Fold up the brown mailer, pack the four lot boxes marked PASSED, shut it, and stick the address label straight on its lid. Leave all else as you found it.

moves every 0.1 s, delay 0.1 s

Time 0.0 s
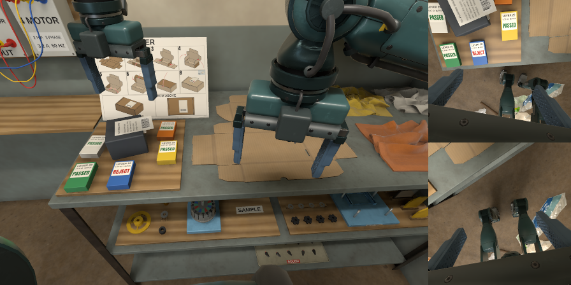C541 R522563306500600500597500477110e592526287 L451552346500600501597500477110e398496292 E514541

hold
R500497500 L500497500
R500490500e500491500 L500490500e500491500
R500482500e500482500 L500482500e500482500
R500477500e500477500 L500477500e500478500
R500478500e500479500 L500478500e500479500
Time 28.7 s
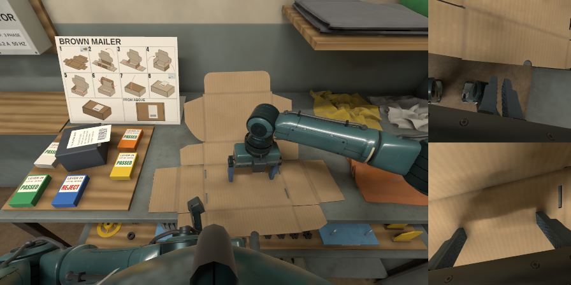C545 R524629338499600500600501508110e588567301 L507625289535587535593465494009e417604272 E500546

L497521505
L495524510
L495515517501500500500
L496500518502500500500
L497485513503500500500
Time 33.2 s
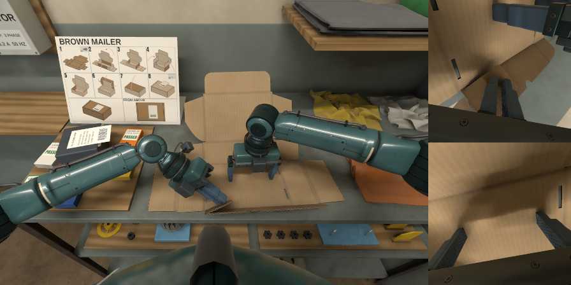C545 R524629338499600500600501507110e588567301 L503620315573564477561423481009e401584285 E500546

L474490513500483500500
L458486517500477500500
L451489513499480500500e457479470
L454495520499490500500
L465502538500503500500
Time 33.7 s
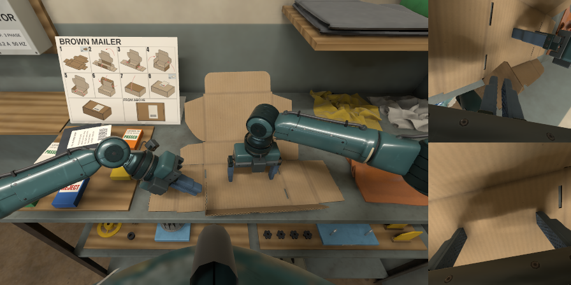C545 R524629338499600500600501507110e588567301 L483614322577564499564423500009e384576273 E500546

L471507552500511500500
L474508555500514500500
L476508552500513500500
L479508547500510500500
L483509543500508500500
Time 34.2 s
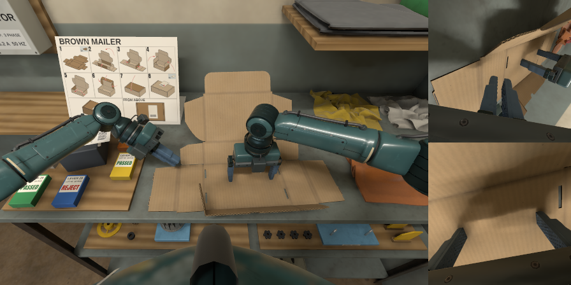C545 R524629338499600500600501507110e588567301 L468618349575564483562423486009e398576289 E500546

L490512540
L497515537500499501500
L508515530
L525509516
L533504505501501501500
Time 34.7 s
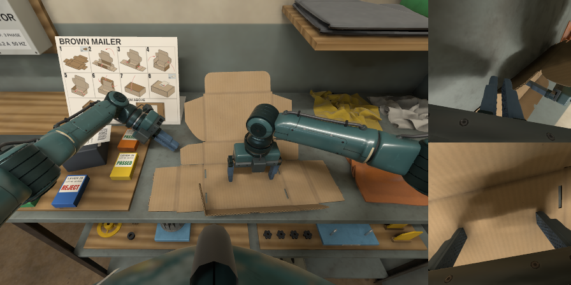C545 R524629338499600500600501507110e588567301 L470623365575563481561422485009e419573302 E500546

L520503501
L506502501500500501500
hold
hold
L501500488e478506490
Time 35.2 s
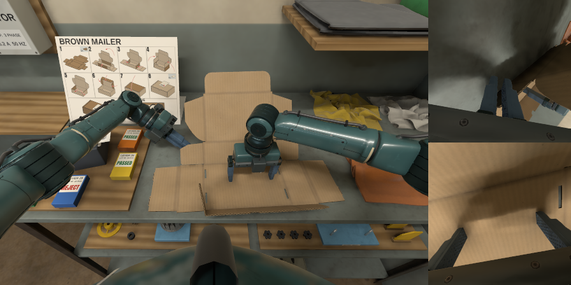C545 R524629338499600500600501507110e588567301 L475623365574564481562423484009e421573303 E500546

L502499474500499500500e460512479
L503494471499493500500
L506487476499487500500
L512484479500484500500
L519484481500483500500
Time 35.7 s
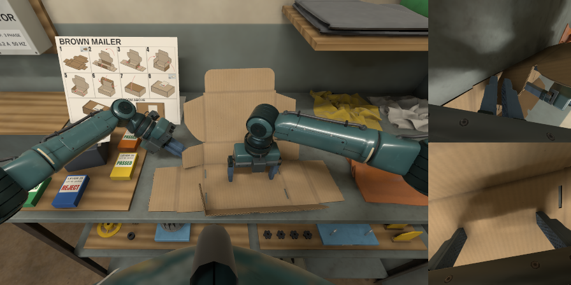C545 R524629338499600500600501507110e588567301 L478619352576565494565424495009e400578289 E500546

L527488485499482499500
L532493490499481499500
L534499498499481499500
L533506505499481500500
L529512510500482500500
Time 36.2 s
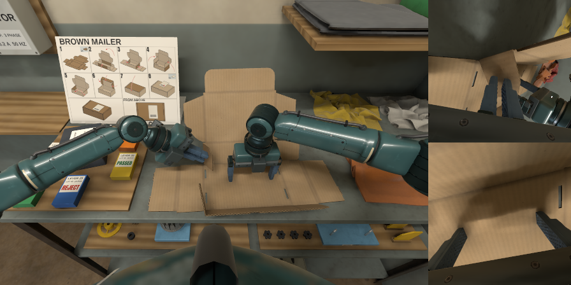C545 R524629338499600500600501507110e588567301 L494616348573565521562424518009e398579287 E500546

L522514514500484500500
L513511511499489499500e511505504
R501512498 L503504504499497500500
R501503498 L486494495500509500500
R502491497 L470486487500519500500
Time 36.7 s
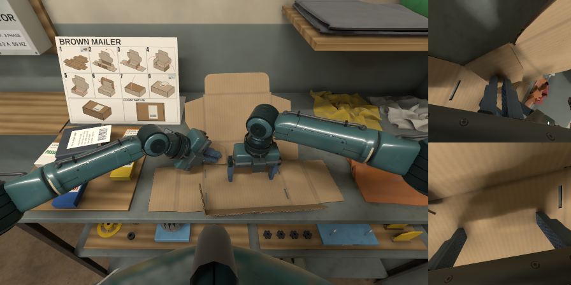C545 R524629338500600500600500507110e588567301 L498619350571564528560423524009e400580288 E500546

R508476496500501499500 L457484490500523500500
R514465496 L454485496500521500500
R512475498500500500500 L469491500500514499500
L488497500
hold
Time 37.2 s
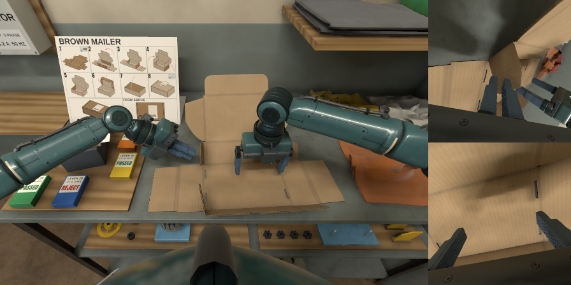C545 R528618336500600500600500507110e593562299 L481613348577564507564423506009e392575284 E500546

hold
L500500500
hold
L500500500
L500499499
hold
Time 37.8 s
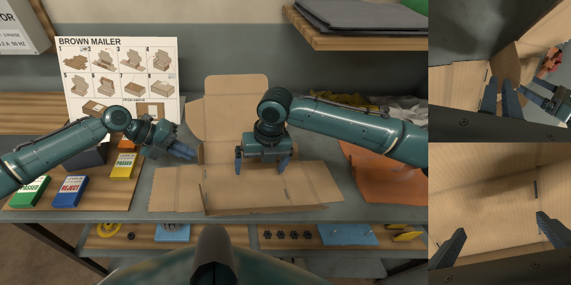C545 R528618336500600500600500507110e593562300 L481613347577564507564423506009e392575284 E500546

hold
hold
R519495505497507512460
R539489510494514524460 L501500498500500501500
R549485513493517529460e549496459 L507496484500501506500
R547485515493516529460 L513492470499502511500
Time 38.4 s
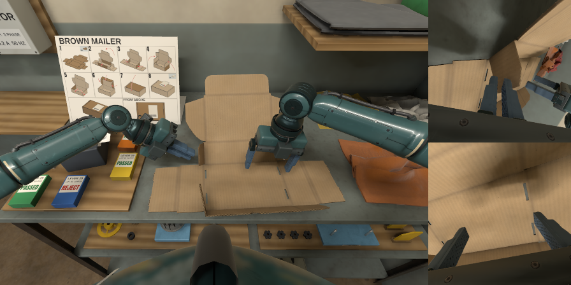C546 R539615339478597495597522493094e608562288 L482613346575565507565424506009e391574284 E500546

R545489519493515528460 L519494467499502515500
R543498524492514526460 L525500472499502517500
R536509528492511521460 L530507484499501518500
R528516530492507517460 L531512494498500517500
R520519530493507513460 L530515499498500516500
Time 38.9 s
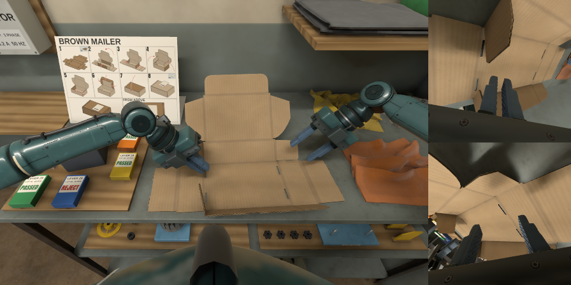C545 R561613352435576494572559465049e610566284 L495612333553585504584447505009e402569295 E500546

R515519530495509509465 L527515499499500514500
R512517530496511507500 L524515499500500513500
R504516532497516505500 L520520500500500513500e537496515
R494517535499522501500 L516526500499500512500
R481512525500514499500 L510524500499500508500
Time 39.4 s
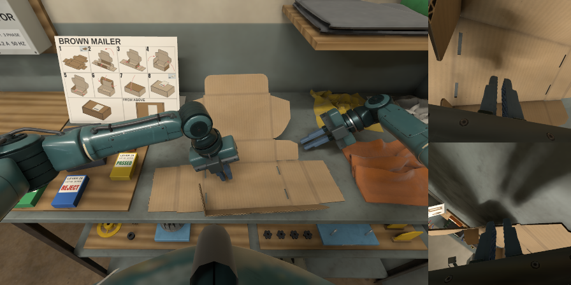C546 R568622369423564505551566446009e596570294 L508622333530596502595470506009e423568305 E500546

R468505507500499499500 L504517500500500504500
R471501498500493499500 L500512500
L499510500
L499510500
L499510500
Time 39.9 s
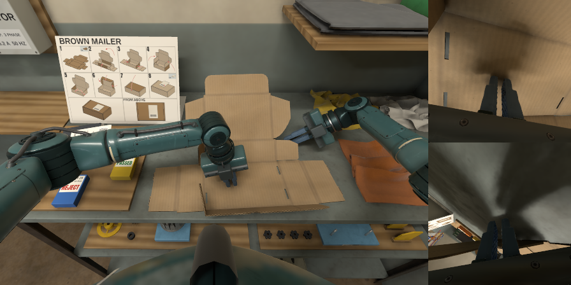C545 R557624372424564507551566445009e592571296 L510628333524597502597476507009e426570305 E500546

hold
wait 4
R500501502
hold
hold
hold
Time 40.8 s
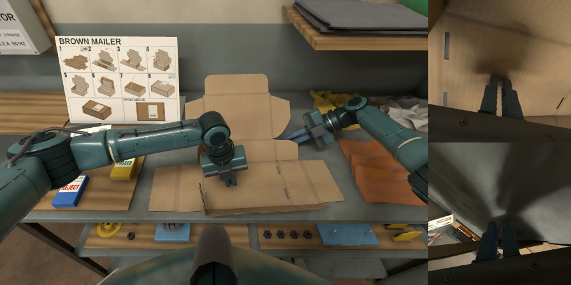C545 R557624372424565507551566445009e592571297 L510628333524597502597476507009e426569305 E500546

R502500485500490500500
R503498471500482500500e509496496
R502492471500486500500
R498486476500494500500
R491484479500502501500
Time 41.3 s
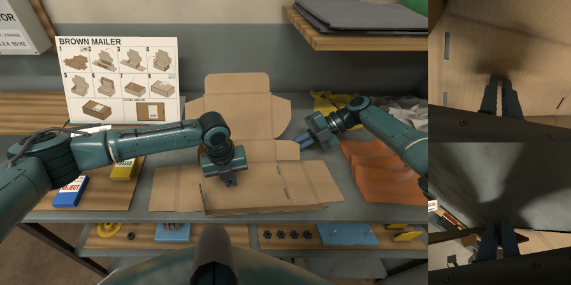C545 R558622362424565493560566456009e600570292 L510628333524597502597476507009e426570305 E500546

R484484481499509501500
R476487484499512501500
R470492488500513500500
R466499495500513501500
R466506501500512501500
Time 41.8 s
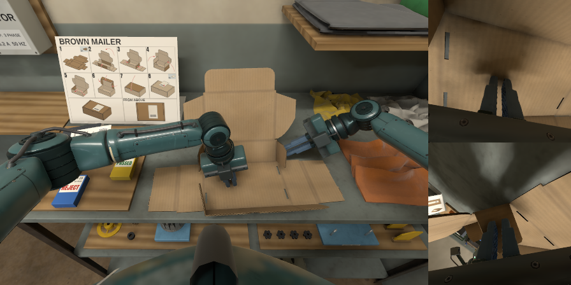C545 R547616353424565507551566445009e612571279 L510628333524597502597476507009e426570305 E500546

R471512506500511501500e496505502
R477515509500510500500
R487510508500506500500
R498503503500501500500
R518492497500493500500
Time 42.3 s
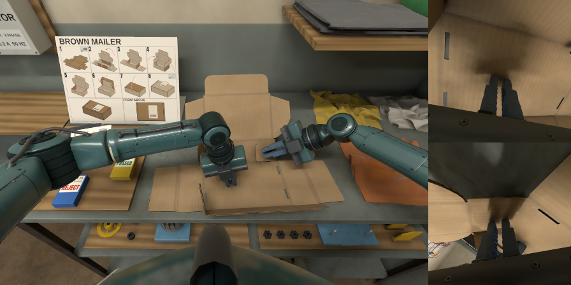C545 R535620355426564520541566437009e610573280 L510628333524597502597476507009e426570305 E500546

R537484492500486500500
R548485491500485500500
R550491489499488500500
R543499473499496500500
R533506454500503501500
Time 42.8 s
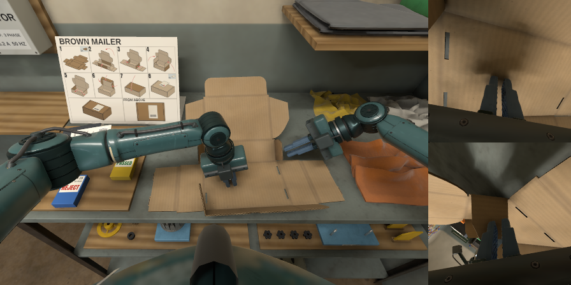C545 R556614350424564505553566447009e617568273 L510628333524597502597476507009e426570305 E500546

R528509444500506501500e534476444
R526508444500506500500e529466447
R525509444499506500500
R523511444499505500500
R515516450500503500500
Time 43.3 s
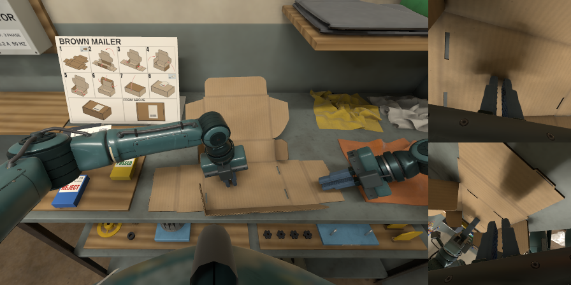C545 R570618320425564513547566441009e631550246 L510628333524597502597476507009e426570305 E500546

R503519458
R482514475499501501500
R467506493
R474502500500501500500
hold
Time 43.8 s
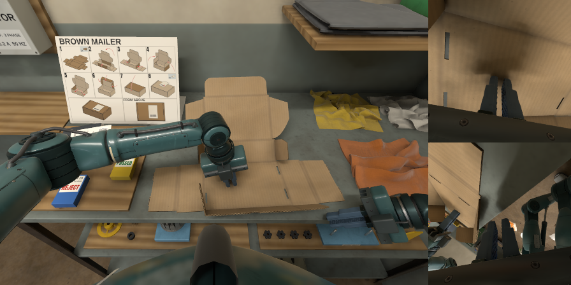C545 R564624305425564515544567440009e632546242 L510628333524597502597476507009e426570305 E500546

hold
hold
hold
hold
R496497512499498500500
R493492522499495500500
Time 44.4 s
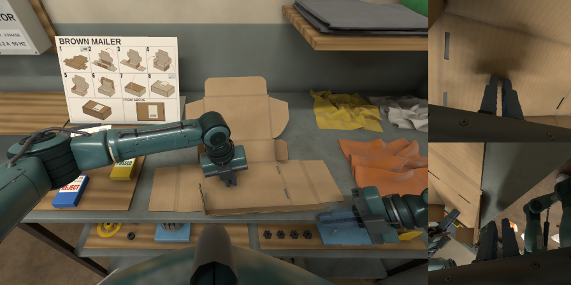C545 R563624305425564515545566440009e632548243 L510628333524597502597476507009e426570305 E500546

R493489526500492500500
R491488525500490500500
R485487524500489500500
R479487522500488500500
R473490517500487500500
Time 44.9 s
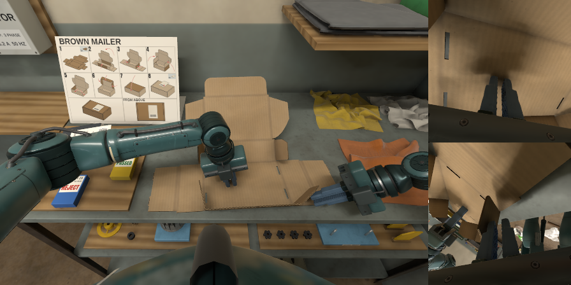C545 R557618318424564503554566448009e628560254 L510628333524597502597476507009e426570305 E500546

R469494512500487500500e485519531
R467501503500487500500
R467506495500487500500
R472511489500488500500
R480513486500490500500
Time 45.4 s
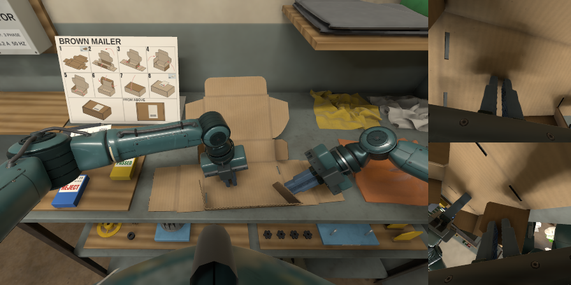C545 R541617319426565484565566463009e620569267 L510628333524597502597476507009e426569305 E500546

R489509490499494501500
R498503498499499501500
R515494509500507500500
R531486517500514500500
R543485513500515500500
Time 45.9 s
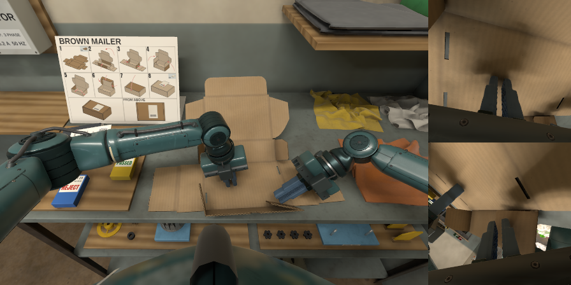C545 R541618318425564483565566463009e622568264 L510628333524597502597476507009e426570305 E500546

R545489506500513500500
R530494502500508500500
hold
hold
hold
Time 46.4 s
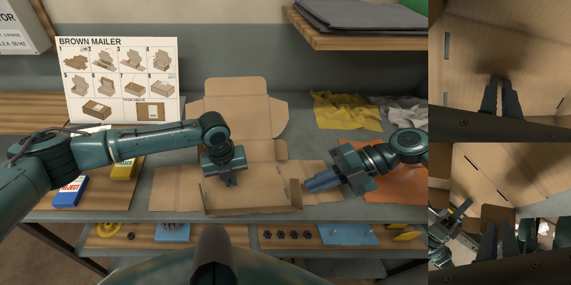C545 R556613321424564496559566454009e627561257 L510628333524597502597476507009e426570305 E500546

hold
R502501502501499499540
R511501507506492491540
R520500513512483483540
R525500516515480478540
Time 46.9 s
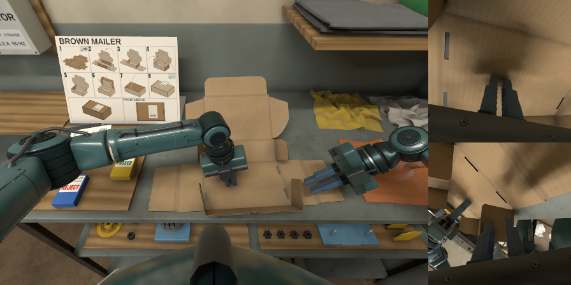C545 R559613323430571494568563463027e626561260 L510628333524597502597476507009e426570306 E500546

R526501517515480477540
R524504519514481475540
R523508521512484473540e493497519
R519515522509490470540
R515520522507496470540
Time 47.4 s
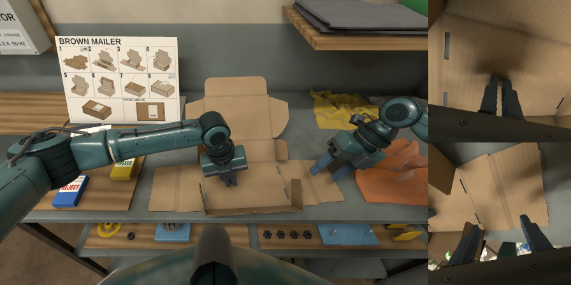C545 R572615332472596498596528504072e622560270 L510628333524597502597476507009e426570305 E500546

R508524514504499481534
R503525506502500493500
R501522501
R500516500500500500500
R500510500
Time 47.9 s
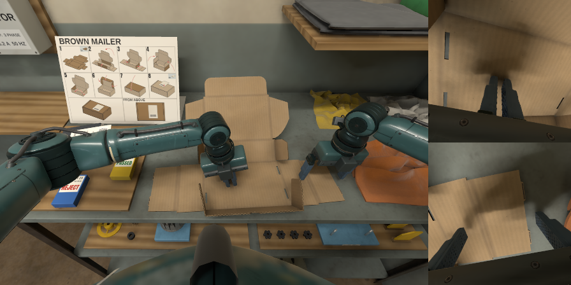C545 R575627337495600503600505507110e618564274 L510628333524597502597476507009e426570305 E500546

hold
R500501501
hold
hold
R500502501
R500503501
hold
R500503501
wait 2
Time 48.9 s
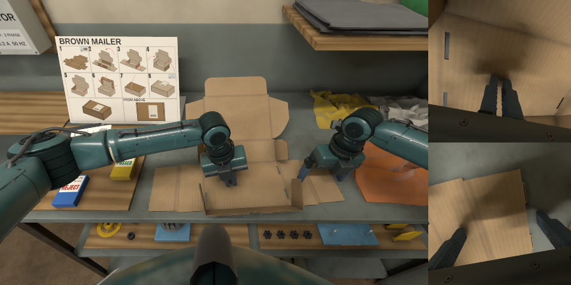C545 R575629337495600503600504507110e618565274 L510628334524597502597476507009e426570306 E500546

R497502500
R492502499
R486502499
R483501500
R487497500
R488491500
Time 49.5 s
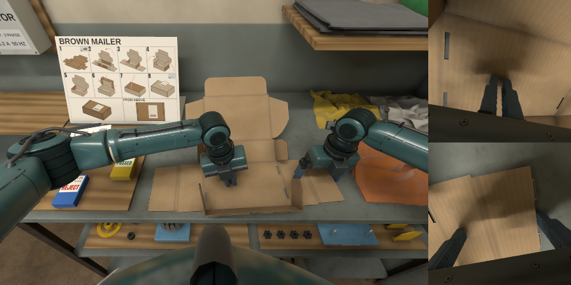C545 R571629337497600503600503507110e616566276 L509628334523597502597476507009e426569305 E500546

R488486500
R487483500500499505500
R485482500499500507500
R485483500499500507500 L502510499
R499492500500499507500
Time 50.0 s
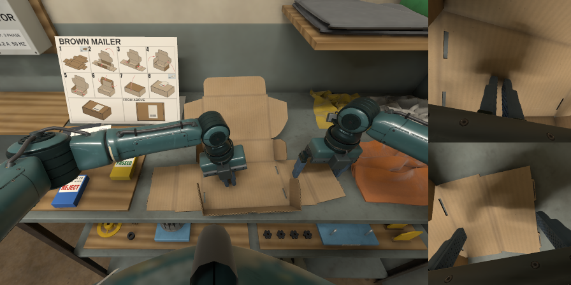C545 R568620337494600503600506506110e617563277 L509628334523597502597477507009e426569306 E500546

R515503501501499506500
R520519502501500505500
R514528502
R498521501500500503500
R485506500500500503500e498501503
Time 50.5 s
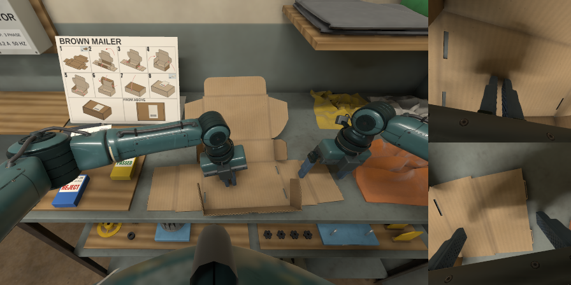C545 R574626337487599504599513507110e619565272 L509628334523597502597477507009e426569306 E500546

R486493500501500504500
R492484501502501505500
R487478500502500507500
R482476499502500507500
R473480499502500505500
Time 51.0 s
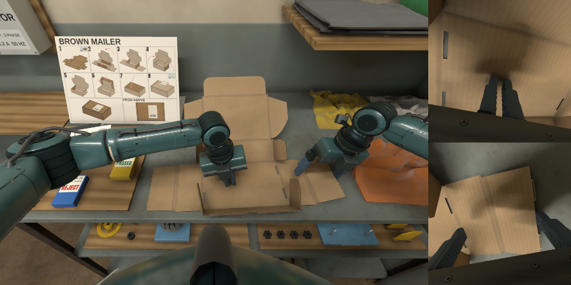C545 R569619337480598507598519506110e621562271 L509628334523597502597477507009e426569306 E500546

R467486499503500502500
R465495499503500499500
R466503499501500496500
R469511499500500497500
R477515499
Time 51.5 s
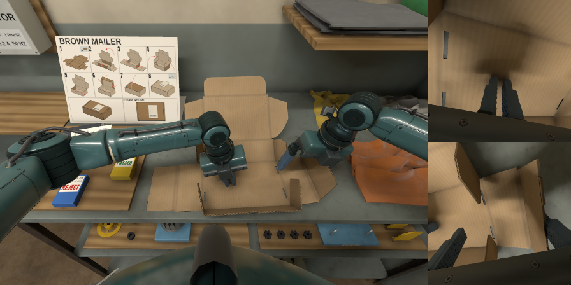C545 R552615335483598511598517507110e615565279 L509628334523597502597477507009e426569306 E500546

R497508500500500500500
R517499501500500499500
R517496501
R507499501
hold
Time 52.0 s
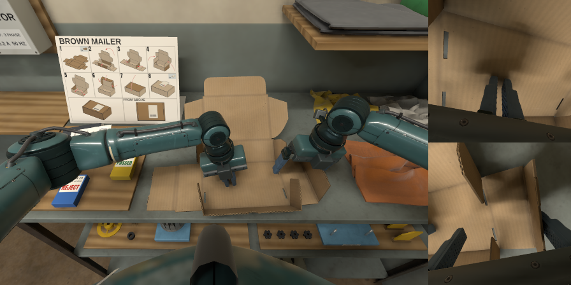C545 R554616335484598511599515507110e616565277 L509628334523597502597477507009e426569306 E500546

hold
R506509503499500498500
R510518505500500497500
R506522503500500497500
R500522501500500497500
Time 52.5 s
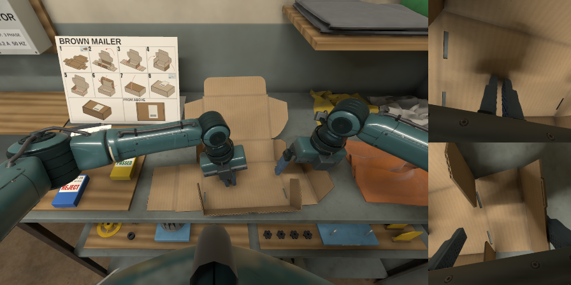C545 R556621336487599511599512507110e615567277 L509628334523597502597477507009e426569306 E500546

R497517501
R496511501
R492506500
R488502500500500501500
R492494500500500505500
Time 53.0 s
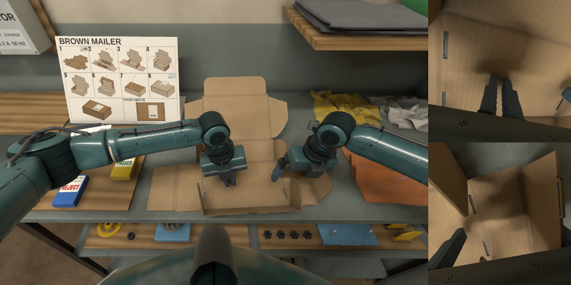C545 R553627336489599511599510507110e613570279 L509628334523597502597477507009e426569306 E500546

R497487501499500510500
R497482500499500515500e512490489
R497478500499500518500
R495475500498500519500
R494475500498500519500
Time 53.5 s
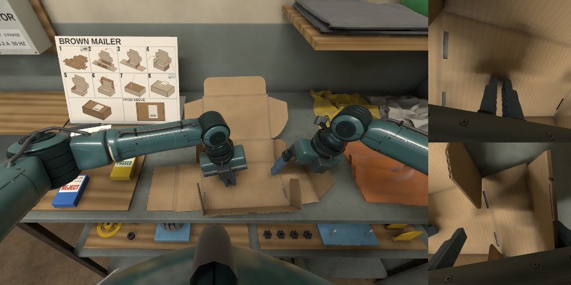C545 R552619336467594510594532507110e618566273 L509628334523597502597477507009e426569306 E500546

R492475501499500518500
R489476500499500517500
R486478500499500516500
R488481501499500514500
R503484502499500510500
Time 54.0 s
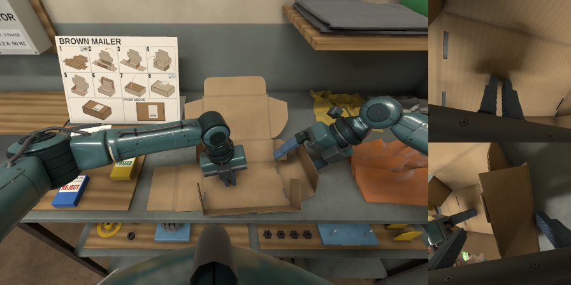C545 R546606335440579508580560506110e621565269 L509628334523597502597477507009e426569306 E500546

R521489502500500507500
R532503502500500508500
R533519502499500511500
R525528503499500513500
R513529502499500513500
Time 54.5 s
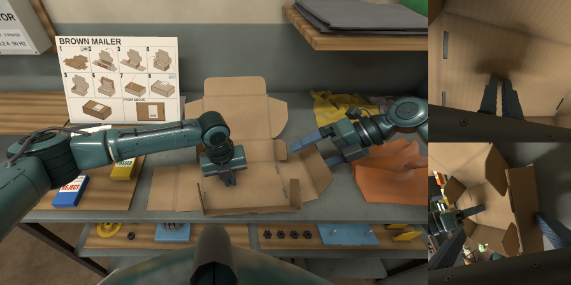C545 R558607336426567507568574505110e623566262 L509628334523597502597477507009e426569306 E500546

R495521501499500510500
R483512499499500506500
R486505500
hold
hold
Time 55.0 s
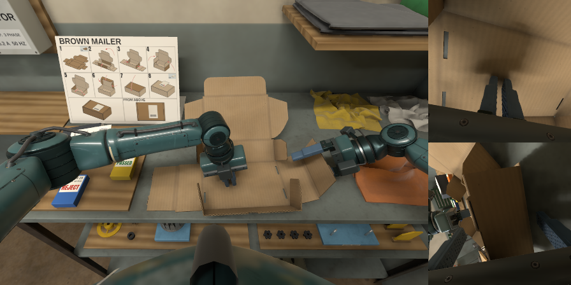C545 R555614336418557506557582504110e621571262 L509628334523597502597477507009e426569306 E500546

hold
L501490499499500499540
L499470499500501499540
L496456501501507498540
L493457501502515499540
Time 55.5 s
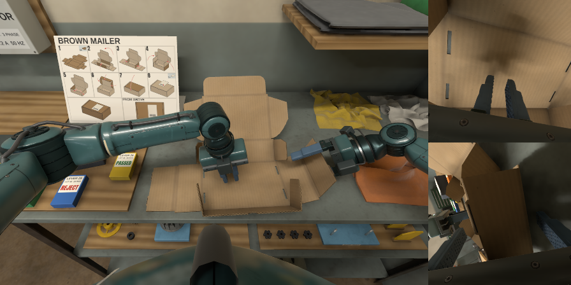C545 R555614336418557506558582504110e621570262 L508617333524597501597476503029e424565306 E500546

L489465502504527499540e489478504
R500500500 L486476503506538500540e488481502
L484483503507544500540e490486501
L484486504507545499540e491490500
R500501500 L484487504507544499540e492490500
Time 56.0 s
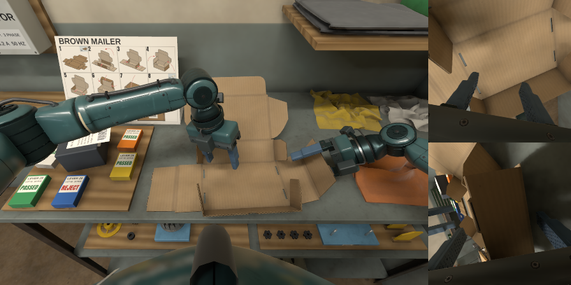C545 R555614336418557506558582504110e621570262 L501603334523597496576479439074e419556307 E500546

L484487504508544500537
L483488504508545500500
L481490505507543500500
L476498507505531500500
L474507508503517500500
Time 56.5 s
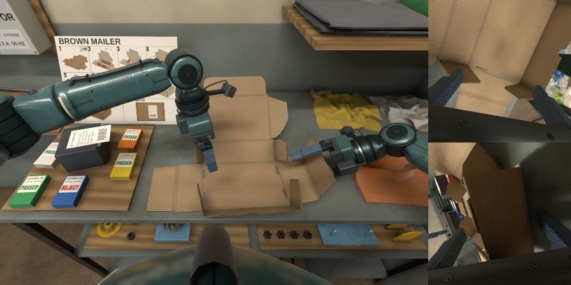C545 R555614336418557506558582504110e621570262 L491598337518598492513490401110e414552307 E500546

L482508505501507500500
hold
hold
hold
L500512501
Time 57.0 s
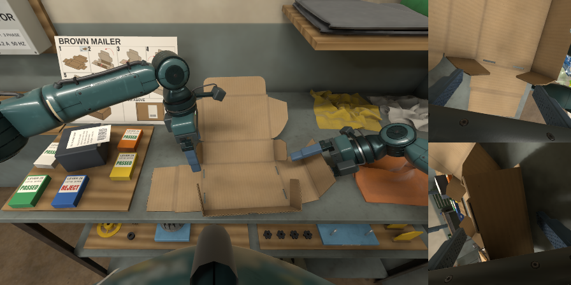C545 R555614336418557506558582504110e621571262 L486600338518598492507491401110e411553305 E500546

L501521501
L501519500
L501511499
L501507491499500500500e498501499
L501507483497501500500e495500498
